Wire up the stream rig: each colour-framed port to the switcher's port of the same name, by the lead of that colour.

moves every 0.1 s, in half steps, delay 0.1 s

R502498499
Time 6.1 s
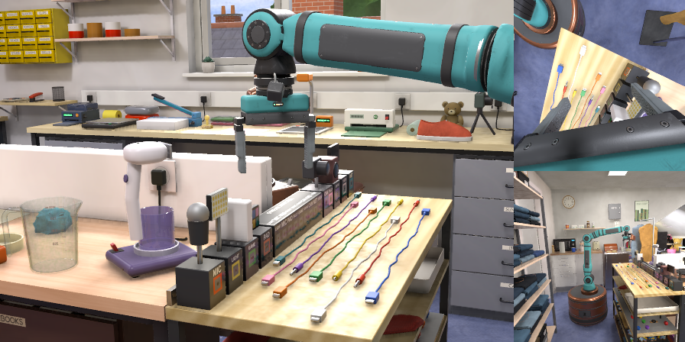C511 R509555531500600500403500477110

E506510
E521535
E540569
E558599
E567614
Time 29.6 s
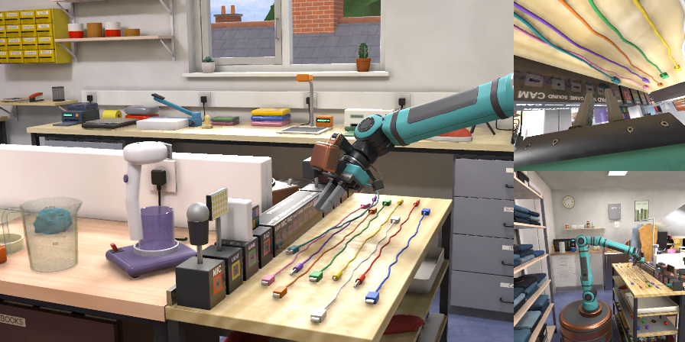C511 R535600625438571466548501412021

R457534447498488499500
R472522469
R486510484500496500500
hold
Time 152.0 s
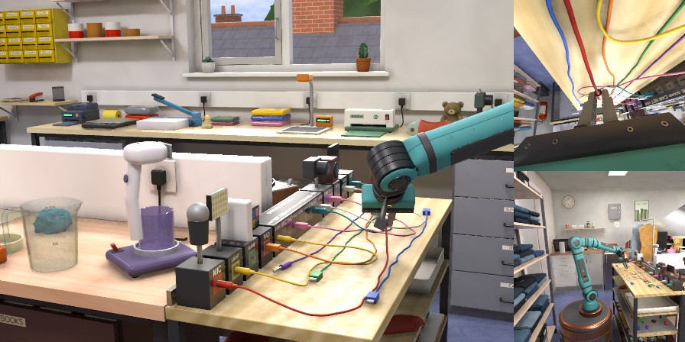C511 R572603612507571570400500509011

R452478485500446502500
R451484483500448502500
R450488484500448502500
R448490482500448502500
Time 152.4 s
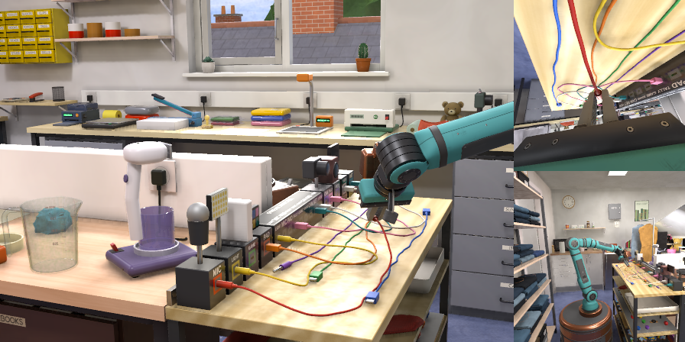C511 R565599610487571569402500481011

R447492482499446502500
R447494482499446502500
R447496482500446500500
R448498483500446500500
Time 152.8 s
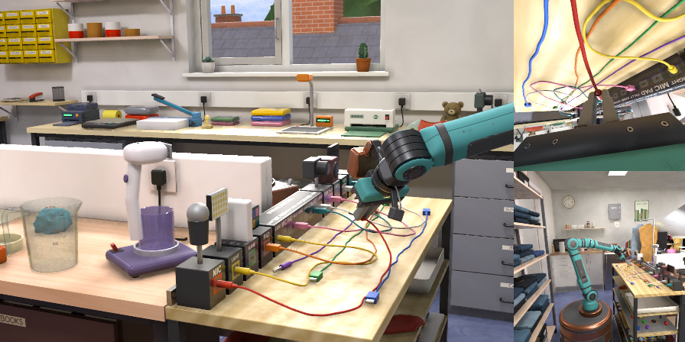C511 R557598607468571563411500455011

R447500483500448500500
R448502483499448502500
R447504483499448502500
R444508484499446501500
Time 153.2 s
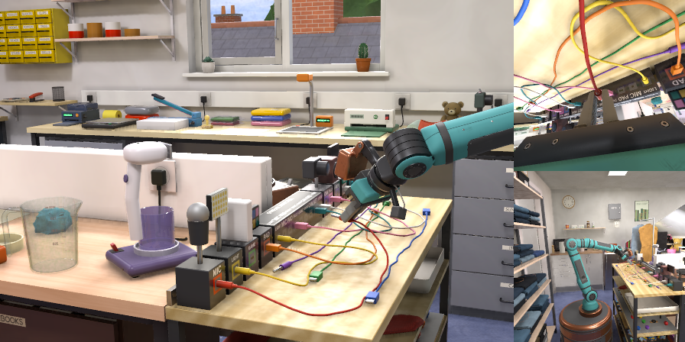C511 R549598605453571552426501432011

R441512484500448503500
R438522491501454502500
R437532498501462502500
R444536504501472502500
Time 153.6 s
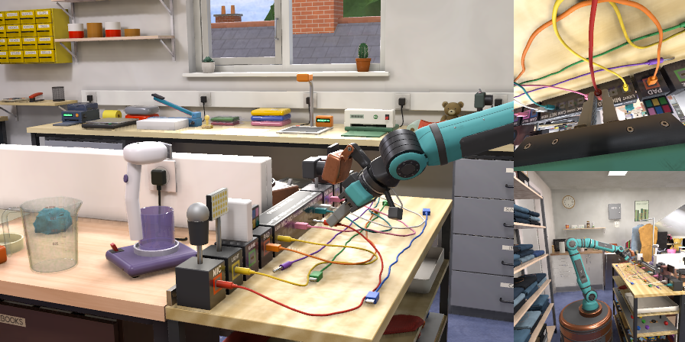C511 R540600602440571537448500415011

R452536508499480503500
R468528507
R480518505500494500500
R490510502500498500500
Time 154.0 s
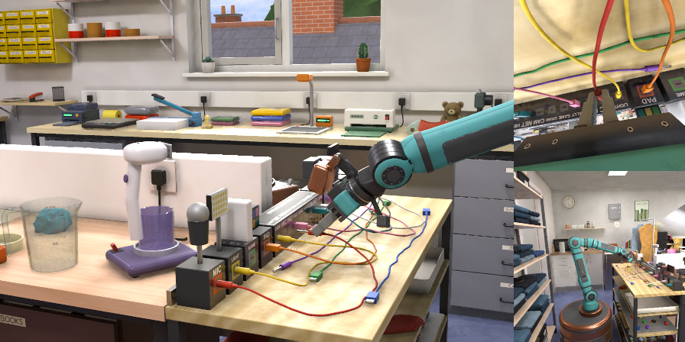C511 R531606603435571529459500409011

R496502502
hold
hold
hold
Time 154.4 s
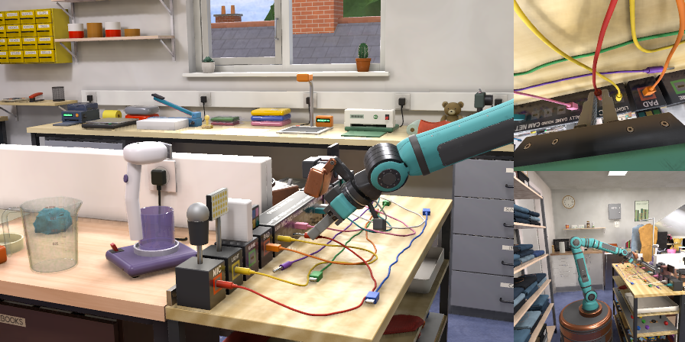C511 R530608604435571528460500408011

R487498506
R476498510
R471500513
R478500510
R485500506
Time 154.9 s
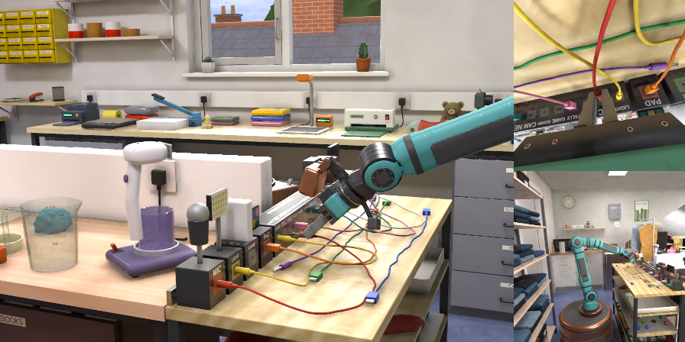C511 R527608605435571528460500408011

R489496505
R485496506
R482496508
R478498510
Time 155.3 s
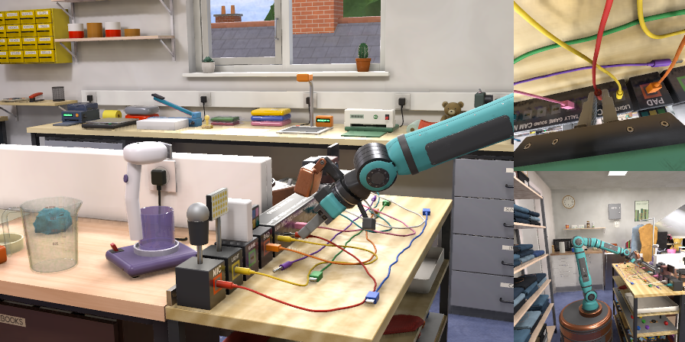C511 R524608606435571528460500408011

R475498513501500502500
R474500511502500504500
R473500512
R471500513
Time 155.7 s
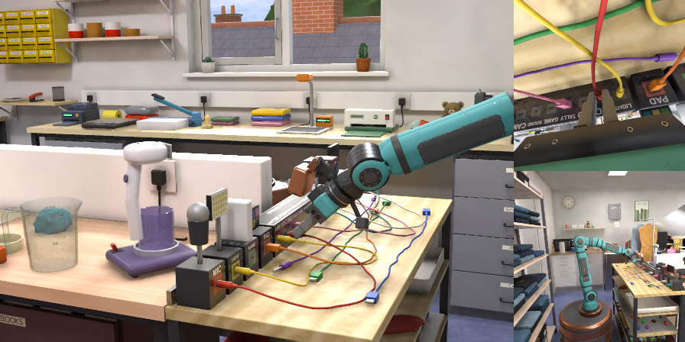C511 R521608608435570528460500408011

R469500514
R471500513
hold
R495498502501500502500
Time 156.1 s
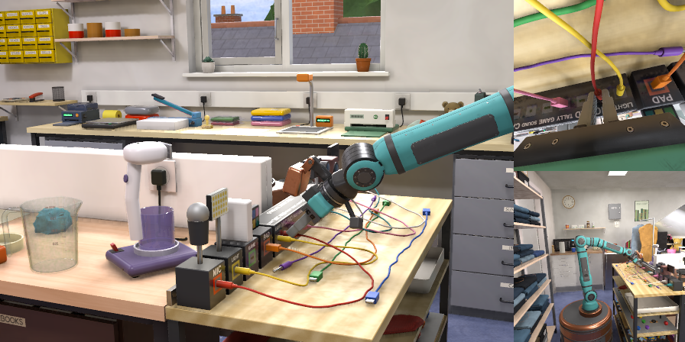C511 R518608609435571528460500408011

R502498499501500502500
R505498498
hold
R504498500500500500500
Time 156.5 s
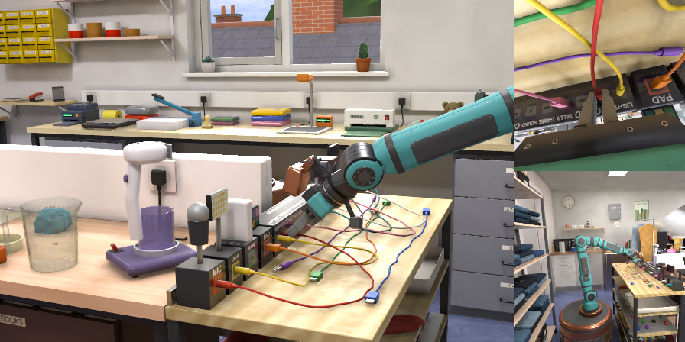C511 R518608609435571528460500408011

hold
hold
hold
R504498498500500500510
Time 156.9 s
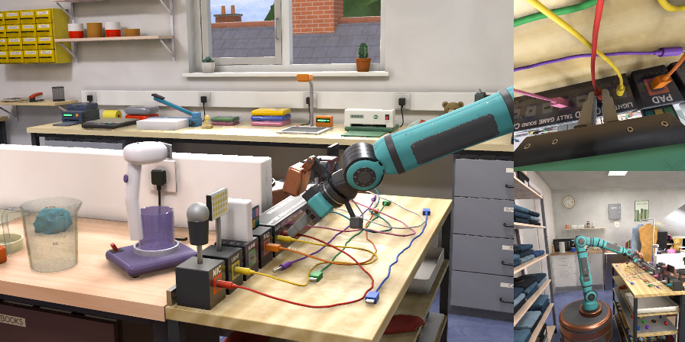C511 R518608609435571528460500408011

R504498498500500500508
hold
hold
hold
hold
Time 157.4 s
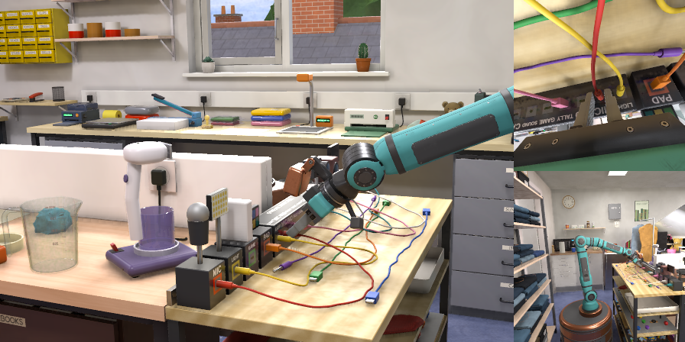C511 R519608609435571528460500408019

R510476498
R521456498500504500500
R539436516500512500500
R558434542500522500521
R573448579500534500500
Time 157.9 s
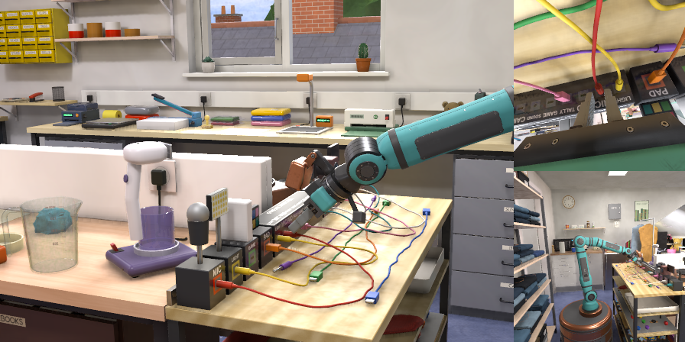C511 R521603609436571529459500409019

R581468607500544500500
R584486625500550500500
R583496634502554499500
R583500637502554499500
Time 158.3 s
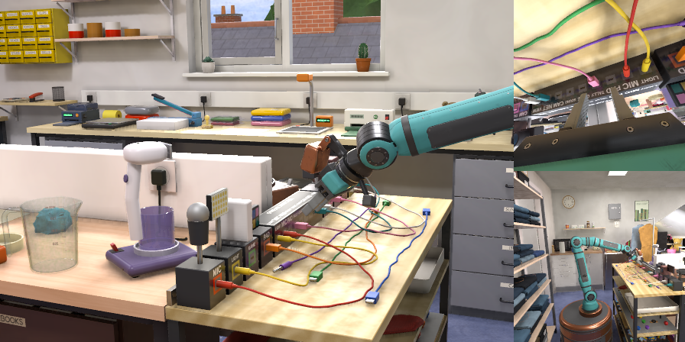C511 R532597622442571541442499419040

R583500639502554499500
R584500638501554499500
R584500639501554499500
R582500640503556500500
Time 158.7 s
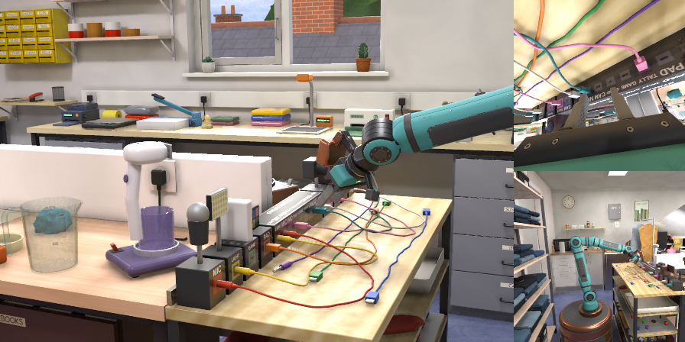C511 R544597643456571555422499438040

R580500641503556499500
R580500640503556499500
R580502640503554499500
R579502640500554500500
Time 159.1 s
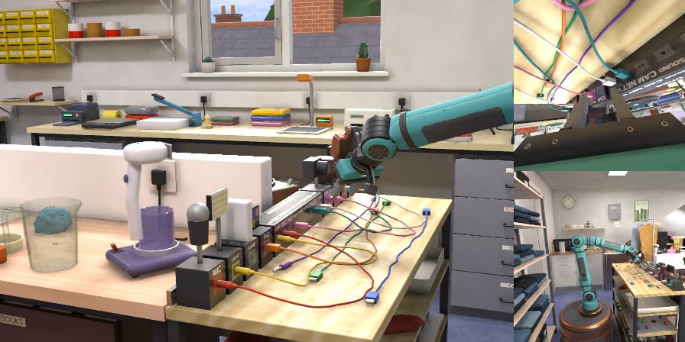C511 R556598664473571565407500462040

R578502640500554500500
R576502639500554498500
R576502640502554498500
R575504639502552498500
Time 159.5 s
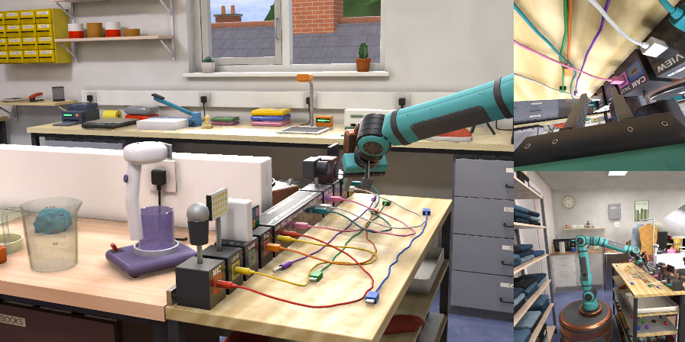C511 R567598685492571570401499489040

R574506637502550498500
R569516624502544500500
R562526611502536500500
R549530586502528500500
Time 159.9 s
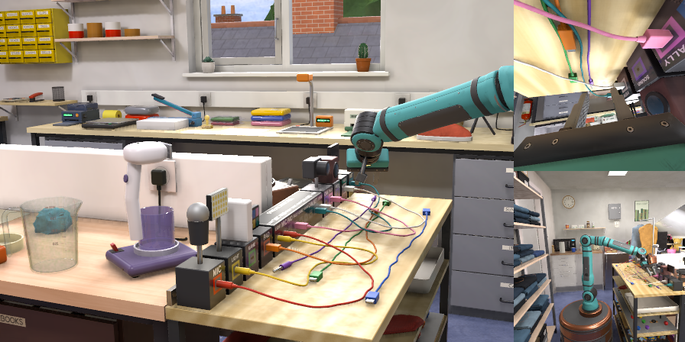C511 R578599706510571569401500515040

R537528564
R523520538501510498500
hold
hold
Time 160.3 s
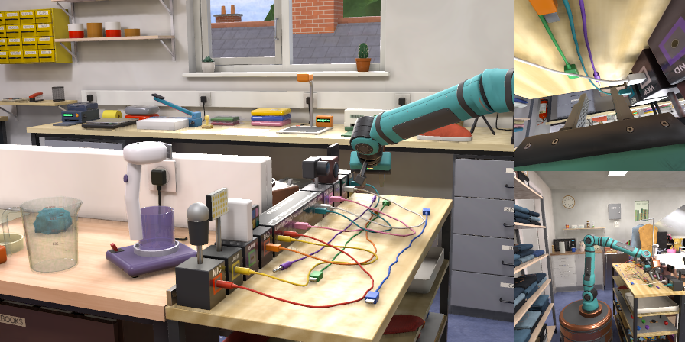C511 R585604718519571568404500527040

R502500501500502500500
R500498500
hold
R501498502500500500478
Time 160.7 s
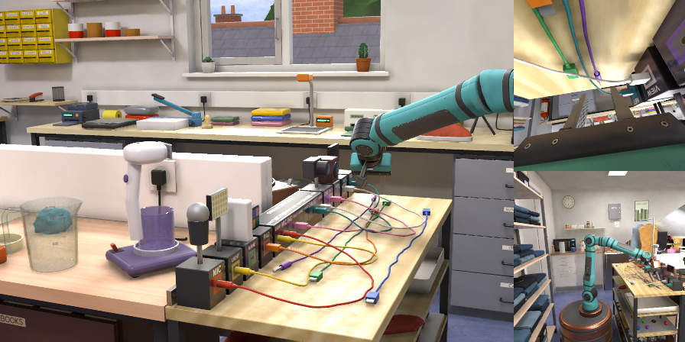C511 R585605719520571568404500528040

R498500515
R496506530
R494520535
R494532531
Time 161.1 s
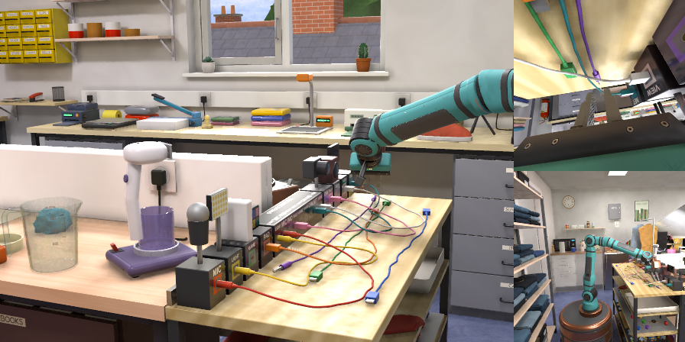C511 R585605720520571568404500528018

R497540518
R500538506
R506530498
R509522495
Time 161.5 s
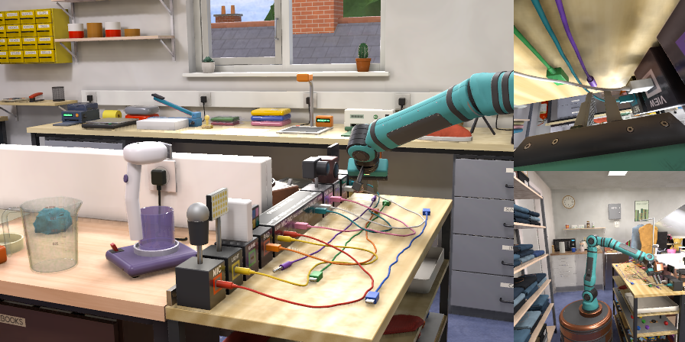C511 R584610724520571568404500528018

R515514494
R515512494
R513514494
R507516496
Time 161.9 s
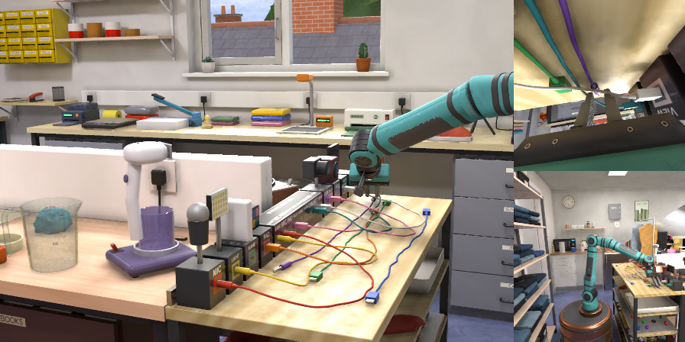C511 R586613724520571568404500528018

R504514499
R502510499
R502506499
hold
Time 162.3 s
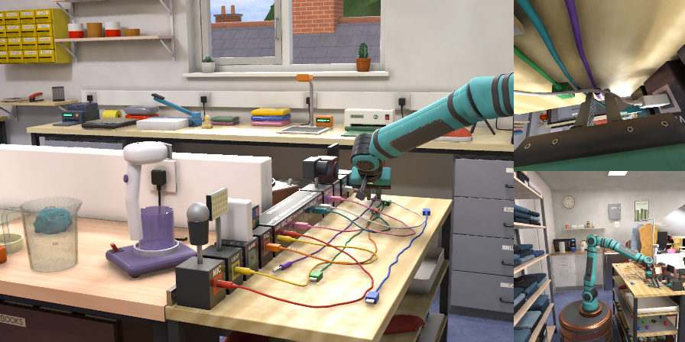C511 R586616724520571568404500528018

hold
R501500498500500500482
hold
hold
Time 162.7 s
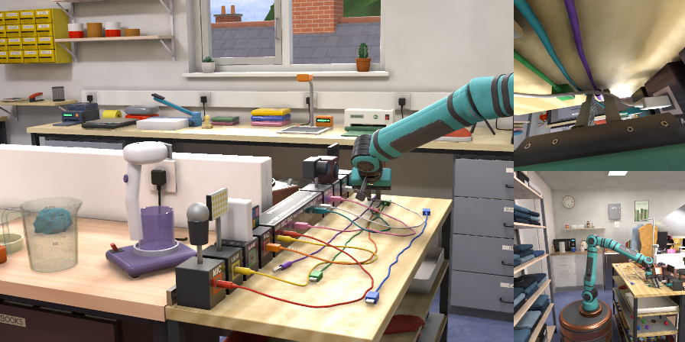C511 R586616724520571568404500528012

hold
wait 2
R496484480
R492464465
R490428457500498500500
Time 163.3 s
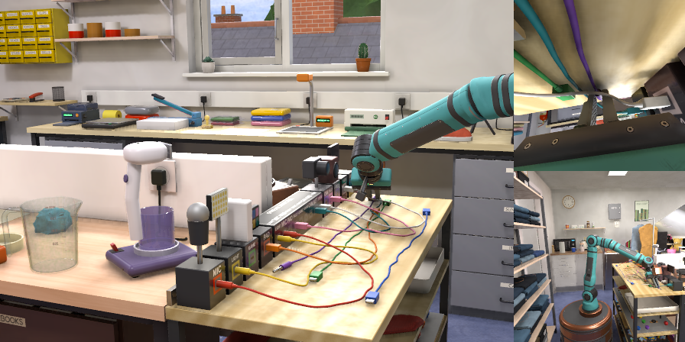C511 R586616723520571568404500528011

R494402464500494500500
R506406500500480500500
R523428537500466500500
R536458569500452500500
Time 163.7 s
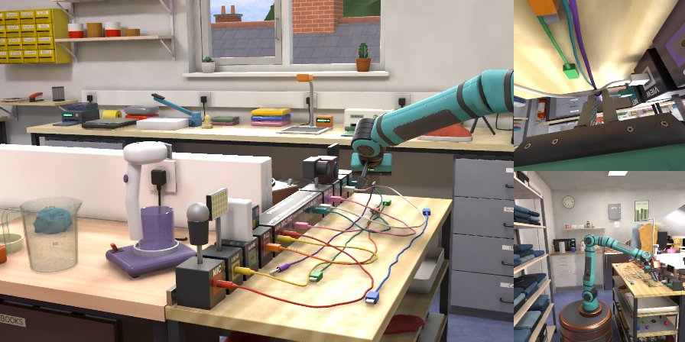C511 R586603719517571569403500523011

R544478585500446502500
R545490591500444502500
R546494591502444502500
R545496586502446502500
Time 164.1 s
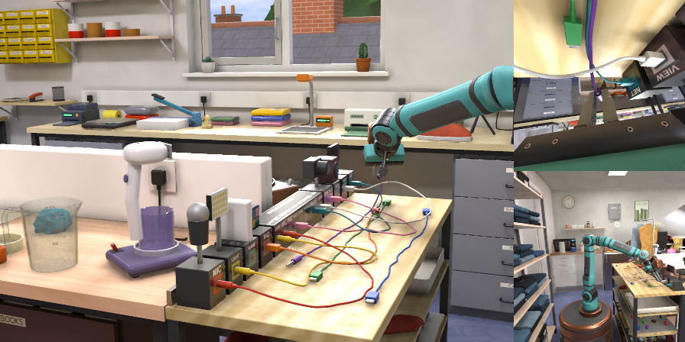C511 R591600731497572570400500496011

R542496578502448500500
R537494564502450500500
R531494552502450500500
R523494534502450501500
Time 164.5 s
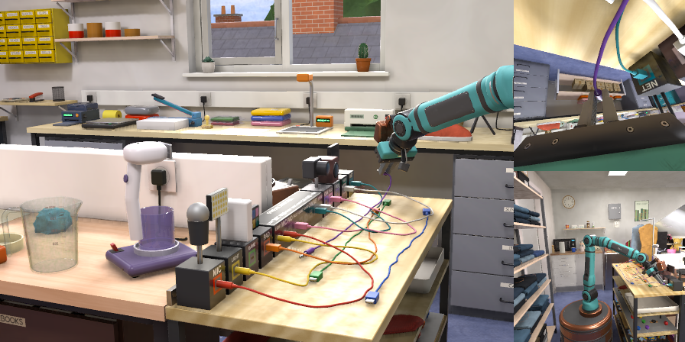C511 R597600743478572566405500469011

R514494514502448501500
R498494484502446501500
R484492449502444501500
R469492413502444501500
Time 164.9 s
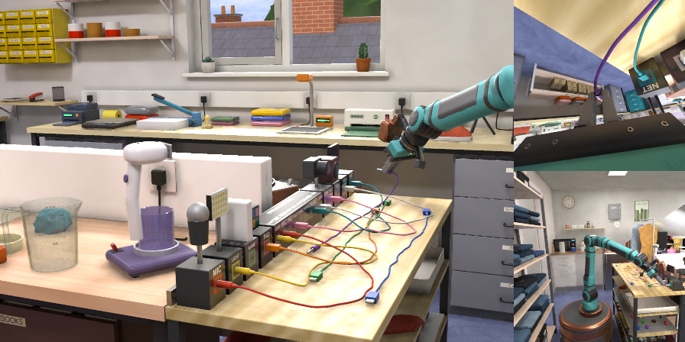C511 R600600746461571558417500445011

R456492380502448501500
R446494359502452501500
R440494346500454500500
R437496343500456500500
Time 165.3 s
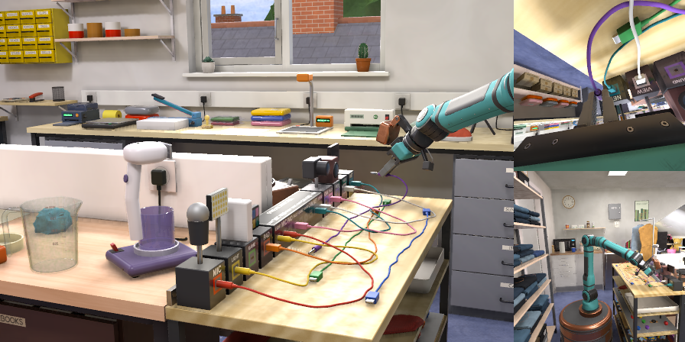C511 R593599729447571547434500425011

R433502343498458501500
R429512361498462501500
R423528393498468501500
R427538434499476498500
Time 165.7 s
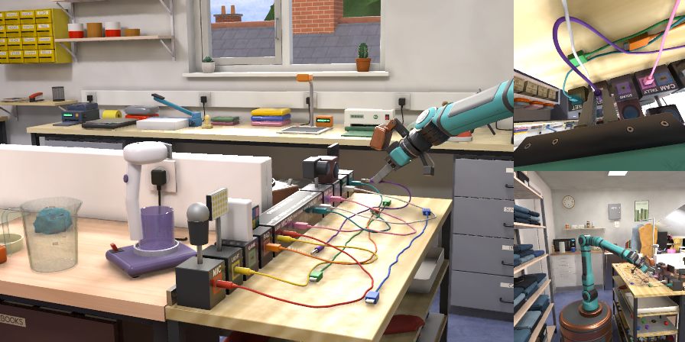C511 R583600706438570535452500412011

R435542466499484498500
R450536489
R468524497
R480514500
